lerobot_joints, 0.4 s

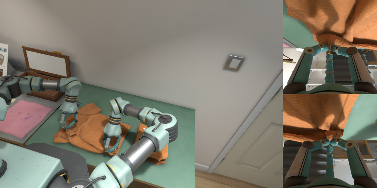R joints 94 35 -106 106 -94 106 -27, 355 -155 50, -53 0 -85, -42 -87 26, 3, tips 0 -10 144, 8 4 144, -8 4 144. L joints 89 27 -96 90 -105 122 -38, 410 121 62, -53 1 -85, 42 -87 -27, 4, tips 0 10 144, 9 -5 144, -8 -5 144. Torso joints 263. Base. Camera -70 -363 819, 76 13 -63, 25 -96 10
{"right_j1.pos": 94.1, "right_j2.pos": 34.5, "right_j3.pos": -106.1, "right_j4.pos": 105.8, "right_j5.pos": -94.4, "right_j6.pos": 106.0, "right_j7.pos": -27.2, "right_grip.pos": 2, "right_thumb_x.pos": 0.0, "right_thumb_y.pos": -9.6, "right_thumb_z.pos": 143.8, "right_index_x.pos": 7.7, "right_index_y.pos": 4.4, "right_index_z.pos": 143.6, "right_middle_x.pos": -8.4, "right_middle_y.pos": 4.5, "right_middle_z.pos": 144.2, "left_j1.pos": 88.6, "left_j2.pos": 26.6, "left_j3.pos": -95.5, "left_j4.pos": 90.2, "left_j5.pos": -105.3, "left_j6.pos": 121.8, "left_j7.pos": -37.9, "left_grip.pos": 3, "left_thumb_x.pos": 0.0, "left_thumb_y.pos": 10.1, "left_thumb_z.pos": 144.2, "left_index_x.pos": 8.6, "left_index_y.pos": -4.8, "left_index_z.pos": 143.7, "left_middle_x.pos": -8.5, "left_middle_y.pos": -4.6, "left_middle_z.pos": 144.0, "t1.pos": 262.5, "forward.pos": 0.0, "left.pos": 0.0, "turn_left.pos": 0.0}

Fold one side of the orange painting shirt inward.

{"right_j1.pos": 94.1, "right_j2.pos": 34.5, "right_j3.pos": -106.2, "right_j4.pos": 105.8, "right_j5.pos": -94.4, "right_j6.pos": 106.0, "right_j7.pos": -27.2, "right_grip.pos": 24, "right_thumb_x.pos": 0.0, "right_thumb_y.pos": -25.3, "right_thumb_z.pos": 146.9, "right_index_x.pos": 22.0, "right_index_y.pos": 12.5, "right_index_z.pos": 146.7, "right_middle_x.pos": -22.1, "right_middle_y.pos": 12.8, "right_middle_z.pos": 147.1, "left_j1.pos": 88.6, "left_j2.pos": 26.6, "left_j3.pos": -95.5, "left_j4.pos": 90.2, "left_j5.pos": -105.3, "left_j6.pos": 121.8, "left_j7.pos": -37.9, "left_grip.pos": 25, "left_thumb_x.pos": 0.0, "left_thumb_y.pos": 25.7, "left_thumb_z.pos": 146.4, "left_index_x.pos": 22.4, "left_index_y.pos": -13.1, "left_index_z.pos": 146.5, "left_middle_x.pos": -22.3, "left_middle_y.pos": -12.9, "left_middle_z.pos": 146.4, "t1.pos": 262.5, "forward.pos": 0.1, "left.pos": -0.1, "turn_left.pos": 0.0}
